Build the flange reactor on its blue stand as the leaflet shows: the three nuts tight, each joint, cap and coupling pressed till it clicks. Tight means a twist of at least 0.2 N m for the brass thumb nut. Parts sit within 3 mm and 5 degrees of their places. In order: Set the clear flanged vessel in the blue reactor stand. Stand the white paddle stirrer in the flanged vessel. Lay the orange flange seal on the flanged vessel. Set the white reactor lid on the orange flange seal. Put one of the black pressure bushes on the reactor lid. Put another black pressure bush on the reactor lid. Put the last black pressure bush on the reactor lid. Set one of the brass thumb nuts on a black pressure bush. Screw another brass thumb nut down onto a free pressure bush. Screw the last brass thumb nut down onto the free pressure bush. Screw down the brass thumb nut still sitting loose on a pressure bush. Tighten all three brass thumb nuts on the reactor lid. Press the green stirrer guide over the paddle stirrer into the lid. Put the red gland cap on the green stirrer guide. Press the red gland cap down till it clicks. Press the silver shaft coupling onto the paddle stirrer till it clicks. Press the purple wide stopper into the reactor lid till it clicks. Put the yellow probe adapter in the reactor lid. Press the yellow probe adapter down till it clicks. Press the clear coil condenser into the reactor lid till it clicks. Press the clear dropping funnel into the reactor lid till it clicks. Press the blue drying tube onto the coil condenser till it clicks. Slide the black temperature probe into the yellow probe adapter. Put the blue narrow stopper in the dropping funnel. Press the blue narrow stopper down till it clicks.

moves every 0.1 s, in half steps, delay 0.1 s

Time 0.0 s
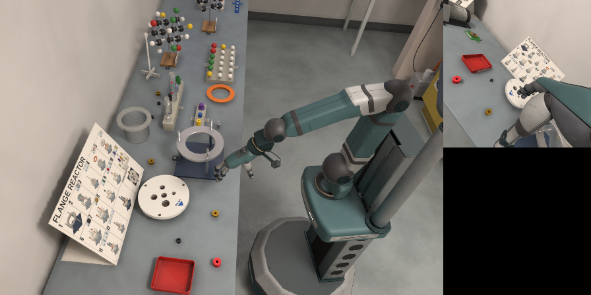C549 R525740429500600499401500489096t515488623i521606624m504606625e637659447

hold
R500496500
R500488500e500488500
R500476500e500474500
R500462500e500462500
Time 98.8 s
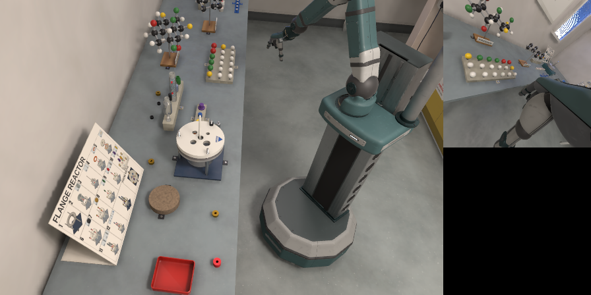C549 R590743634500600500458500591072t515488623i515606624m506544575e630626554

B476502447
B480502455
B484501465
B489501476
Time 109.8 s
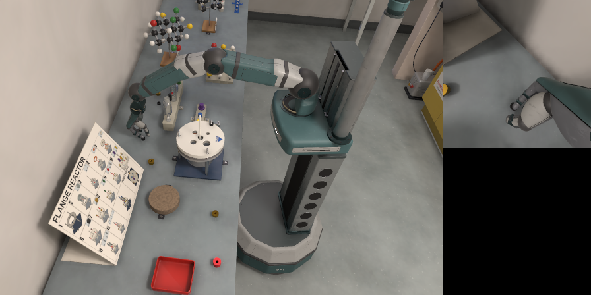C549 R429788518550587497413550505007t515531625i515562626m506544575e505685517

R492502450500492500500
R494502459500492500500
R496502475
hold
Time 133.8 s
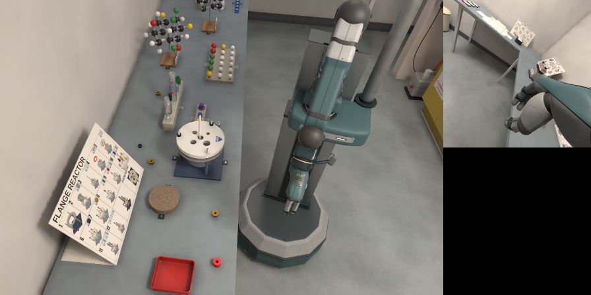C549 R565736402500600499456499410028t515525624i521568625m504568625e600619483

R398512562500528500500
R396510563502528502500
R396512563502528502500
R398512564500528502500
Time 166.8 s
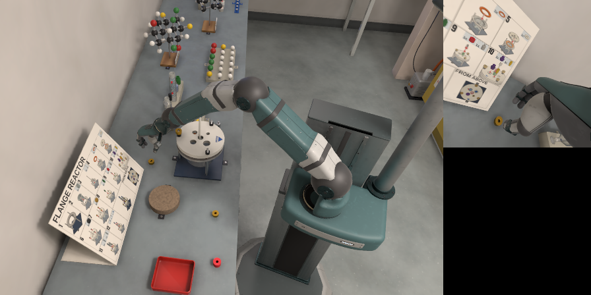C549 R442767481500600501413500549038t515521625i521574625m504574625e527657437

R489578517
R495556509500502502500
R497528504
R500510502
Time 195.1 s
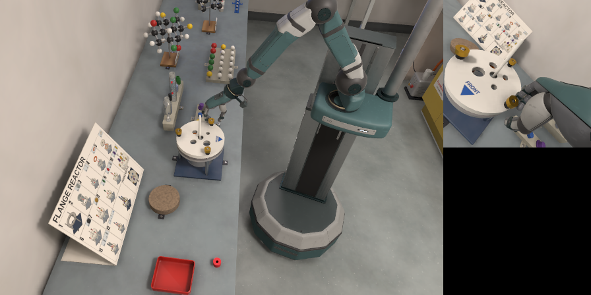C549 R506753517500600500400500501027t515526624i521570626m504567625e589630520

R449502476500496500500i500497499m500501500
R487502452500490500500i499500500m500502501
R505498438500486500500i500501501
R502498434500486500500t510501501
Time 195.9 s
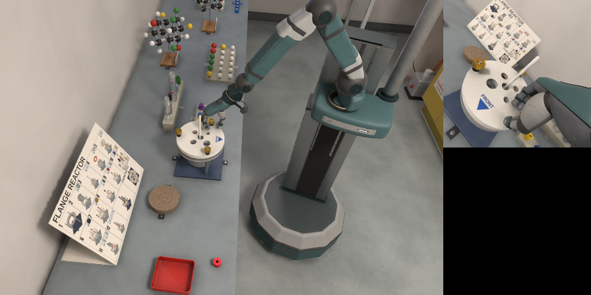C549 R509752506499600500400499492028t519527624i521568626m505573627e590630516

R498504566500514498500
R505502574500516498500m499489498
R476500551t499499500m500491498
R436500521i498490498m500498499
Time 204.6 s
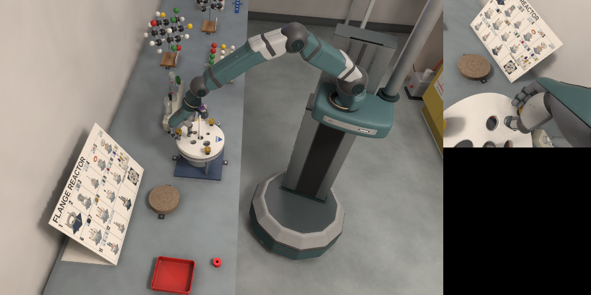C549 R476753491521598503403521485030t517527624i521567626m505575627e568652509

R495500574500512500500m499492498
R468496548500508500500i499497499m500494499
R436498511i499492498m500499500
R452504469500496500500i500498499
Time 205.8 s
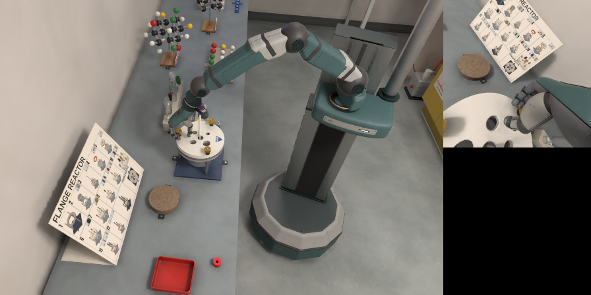C549 R476753491520598503403521485029t517527624i521567625m506574627e568652509

R495500574500512500500m499492498
R468496548500508500500i499497500m499494498
R436496511i498492499m500499499
R452504471500496500500i499497500m500501500
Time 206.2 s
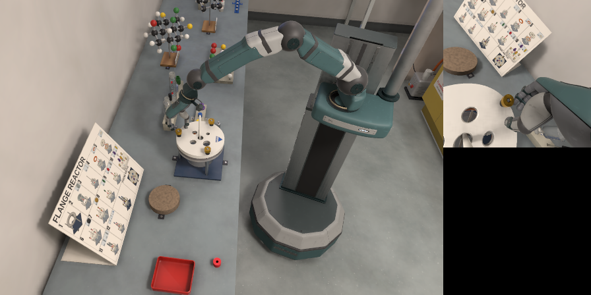C549 R469752500521598502403521491026t515526624i521568625m504566624e564657513

R494504448500492500500i500499500
R511496437500490502500i500501500
R508498432500490502500t509500501
R531500452500492500500t513507500
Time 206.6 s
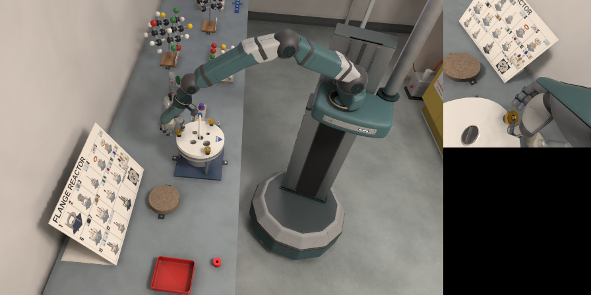C549 R468753489521598503403521484035t511518625i521568625m504568625e564659508

R567500488t508510499
R561496509t501503499
R527496506t498500500
hold
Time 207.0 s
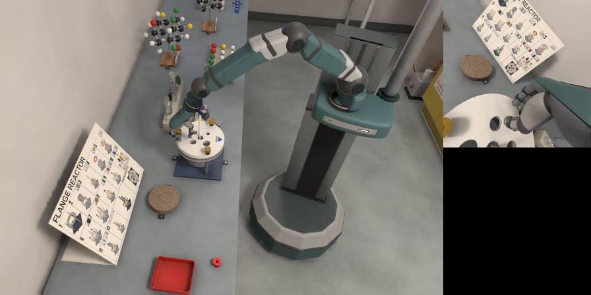C549 R478752487521598504404521483027t517526624i521568625m504568625e569651507

R498502500
hold
R499498504
R486500524500504500500
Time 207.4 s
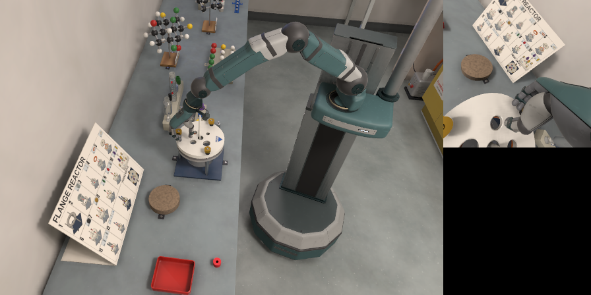C549 R478753488521598504404521483028t515526624i521568625m504568625e569651508

R476500549500510500500
R486498569500512502500
R496498578500512500500m498495499
R468498550500508500500m499494499
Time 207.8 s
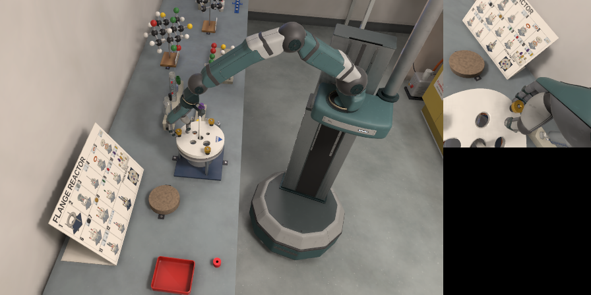C549 R475753498521598502403522489032t515525624i522575626m504569625e568652512

R436496511i499491499m500498500
R454502469500496500500i500497500m500501500
R496502447500492500500i500499500m500501500
R511498437500490502500
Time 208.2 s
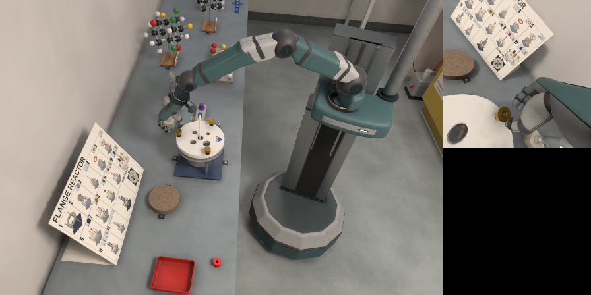C549 R467753496522598503403522488028t507524624i521567625m504568625e564659511

R508498432500490502500t509502501
R531500454500492502500t512509500
R564502493500498500500t506509499
R549496536500504500500t501502499
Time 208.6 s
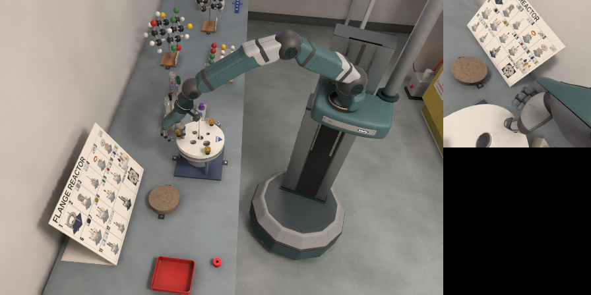C549 R474753487521598504404521483026t517526625i521567625m504568625e567653507

R506496555500510500500t499500500
R488502567500512498500t498499500
R495500574500512498500m499491498
R470496548500508500500m500493498
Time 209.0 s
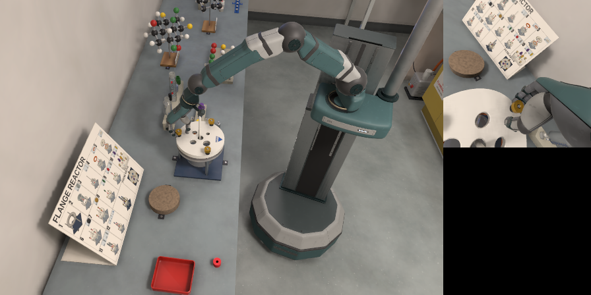C549 R475753498522598502403522489030t515526624i522575626m504569625e568652512

R436496511i499491498m500499499
R452502469500496500500i500498499m500501500
R494504448500492500500
R511496437500488502500t501500500i500501501
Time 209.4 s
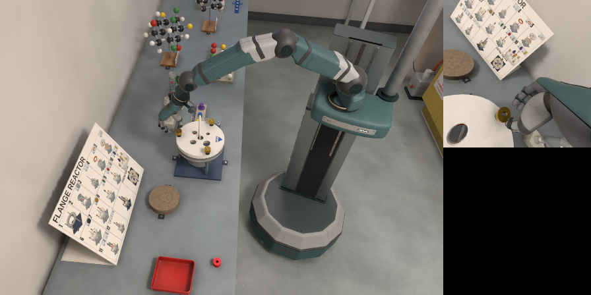C549 R467753496522598502403522488027t507525624i521567625m504567625e564659511

R508496432500490502500t509501501
R531500452500494502500t513508500
R564502493500498500500t508509499
R549496536500504500500t501502500
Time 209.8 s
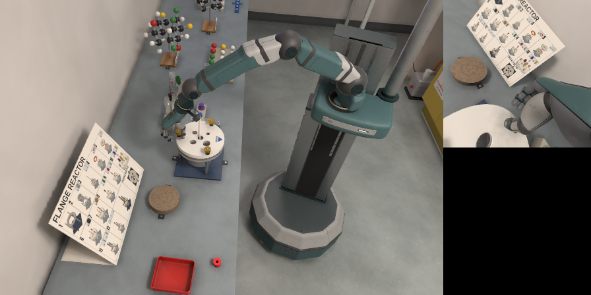C549 R474753487521598504404521483027t517526624i521568626m504567625e568653507

R506496555500508500500t498500500
R488502567500512498500
R493498576500514498500m499492498
R468494550m499493498
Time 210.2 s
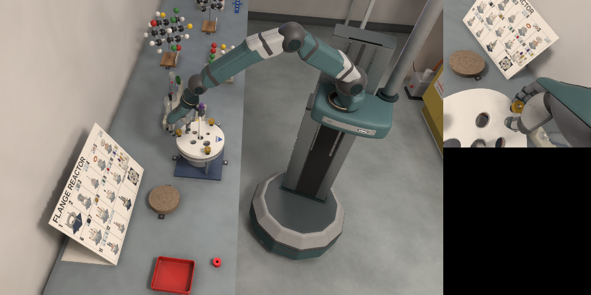C549 R475753498522598502403522490031t515526624i522575627m504569625e568652512

R435496513i499491498m500498499
R452504471500496500500i500497499m500501500
R494504447500492500500
R512496435500488502500i500501500
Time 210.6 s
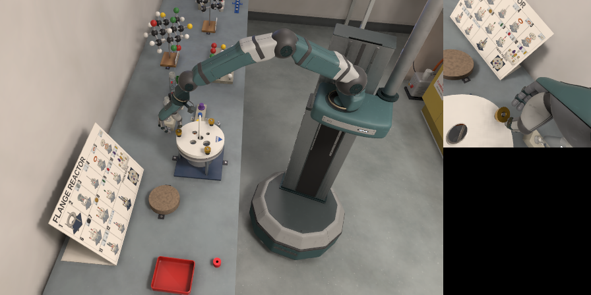C549 R467753496522598502403522488027t507525624i521567625m504568625e564659511

R508498432500490502500t509501500
R531500452500492502500t513508500
R564502493500498500500t508509499
R549496536500504500500t501502500
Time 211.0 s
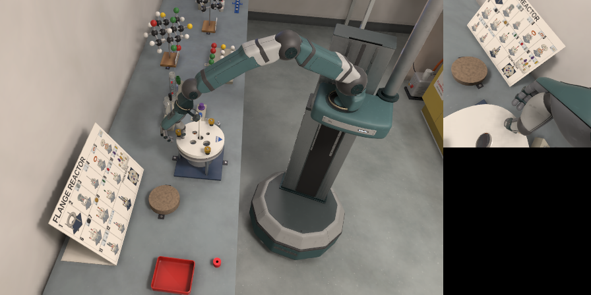C549 R474753487521598504404521483027t517526624i521568625m504568625e567653507

R508496556500510500500t498500500
R488502567500512498500m499496499
R498498577500512500500m498491498
R499490561500510500500m499491498
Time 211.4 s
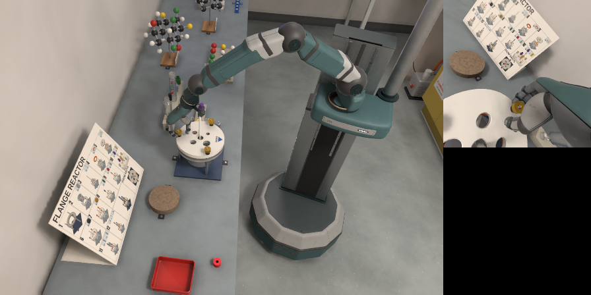C549 R475754497521598502403521489032t515526624i522577626m504569626e568651512

R487486532i499490499m500497499
R483494508m500501500
R490500501i500499500
hold
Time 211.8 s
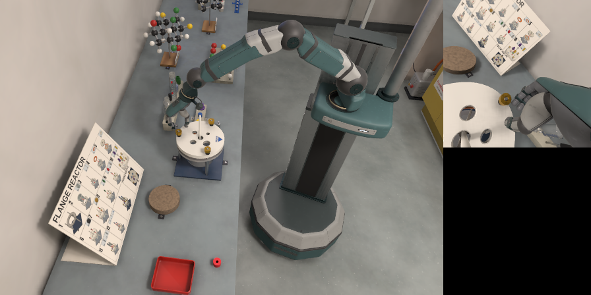C549 R473752502522598502403522492026t515526624i521567625m504567625e567653514

hold
Rt500504500i500496500m500496500
hold
Rt500504500i500495500m500495500
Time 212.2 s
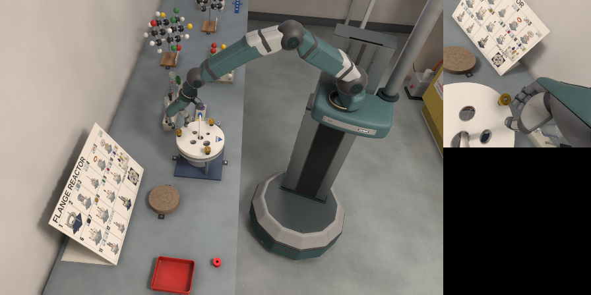C549 R473752502521598502403521492021t515529624i521565625m504565625e567653514

Rt500504500i500496500m500495500
Rt500504500i500497500
Rt501512496i500492497m500496498
Rt500501500i500499500m500499500
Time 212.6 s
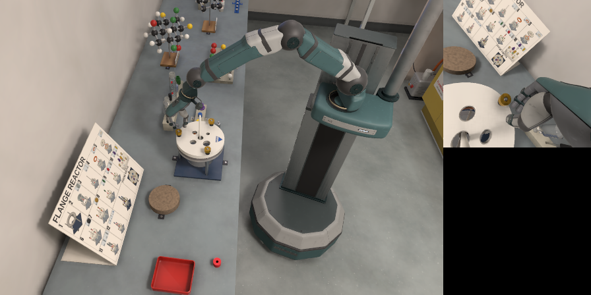C549 R473752502521598502403521492013t516533624i521561625m504560625e567653514

Rt501513496i499491498m500496499
R500500498t502522490i499485494m500492497
R502500488500498500500t499496502i500502501m500501501
R505500479500496500500i501507502
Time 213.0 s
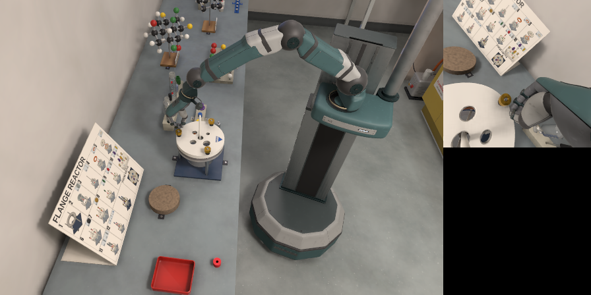C549 R473752501521598502403521491000t515544621i521554624m504554623e567653513

R506500477500496500500
R507500477500496500500i501505501
R511502479t500498500i501504501m500501500
R515502480i501504501
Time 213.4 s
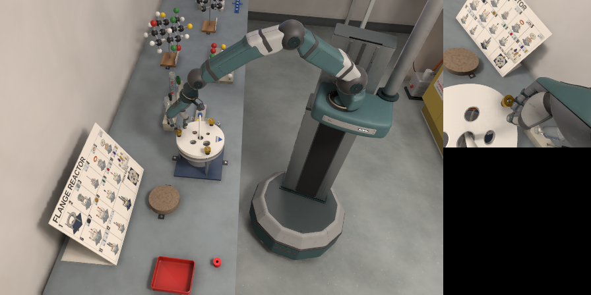C549 R474751500521598502403521490011t515534625i520559625m504560625e568652513

R517502480
R517502482
R513504482
Ri503496499
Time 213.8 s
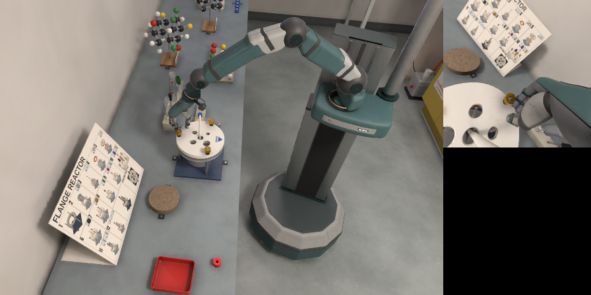C549 R476751500521598502403521490015t515533624i519566626m504560625e569650513

Ri503494499
Ri503492499
R507504483t500493500i504498499m500507500
R507502495502498498500t500492500i505500498m500508500
R505498505500500498500i504501498
